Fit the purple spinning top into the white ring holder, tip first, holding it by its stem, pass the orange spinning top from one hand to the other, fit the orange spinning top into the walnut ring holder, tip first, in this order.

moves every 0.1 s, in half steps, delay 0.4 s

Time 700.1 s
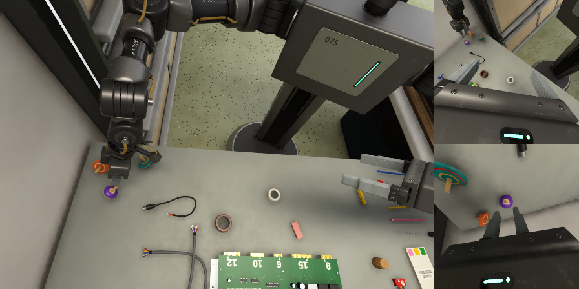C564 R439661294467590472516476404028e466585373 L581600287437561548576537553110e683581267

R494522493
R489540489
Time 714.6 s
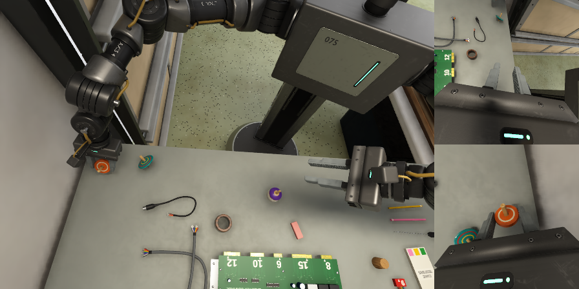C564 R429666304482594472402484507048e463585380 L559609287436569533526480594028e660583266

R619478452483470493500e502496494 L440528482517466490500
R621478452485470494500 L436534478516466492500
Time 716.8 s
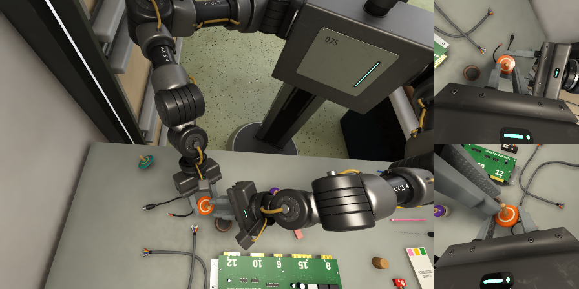C564 R506651274524579444415489449048e467584370 L509642272434575512463455581024e614594281

hold
L502500501500500500476
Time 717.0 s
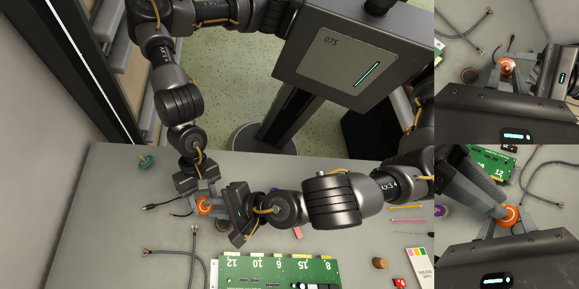C564 R506651274524579444415489449048e467584370 L506645273435575512463455581024e610595284

hold
hold
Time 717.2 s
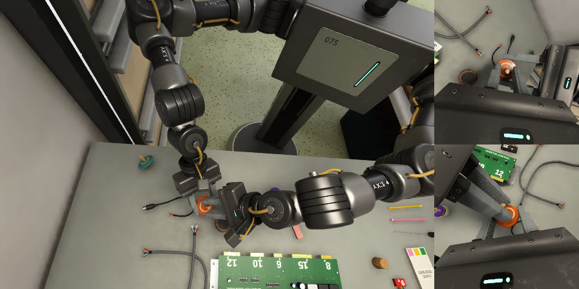C564 R506651274524579444415489449048e467584370 L505646273434575512463454581024e609596285

hold
hold
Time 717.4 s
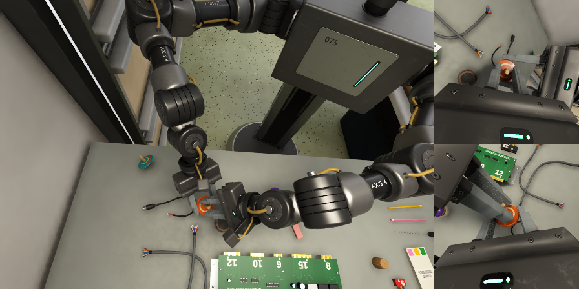C564 R506651274524579444415489449048e467584370 L505646273434575512463455581024e609596284

hold
R500498500500500500520
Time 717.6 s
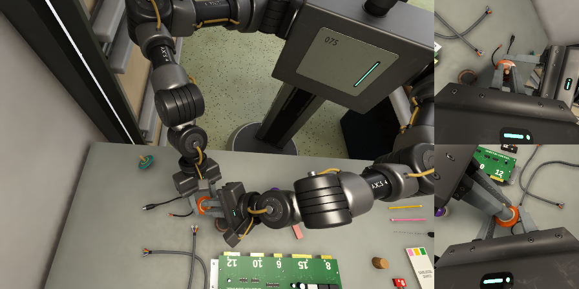C564 R506651274524579444415489449048e468584370 L505646273434575512463454581007e610596284

hold
hold
hold
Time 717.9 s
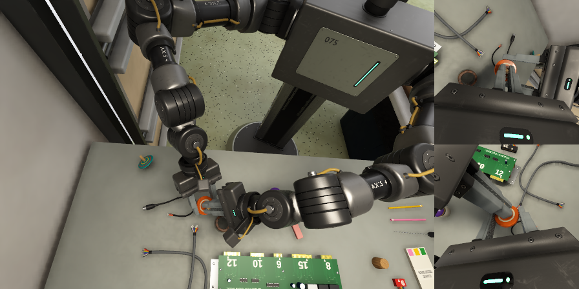C564 R506651274524579444415489449048e468584370 L505647273435575512463455581007e610596284

R502500501
hold
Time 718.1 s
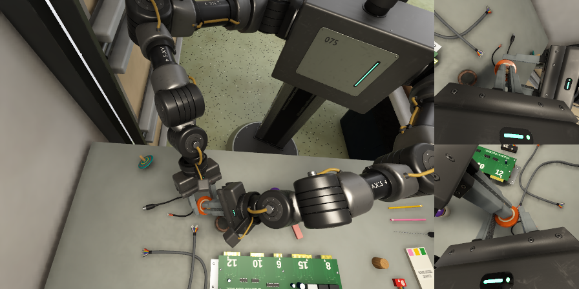C564 R506651274524579444415489449055e468584370 L505646273435575512463455581007e610596284

R498488510
R489466526e490476529
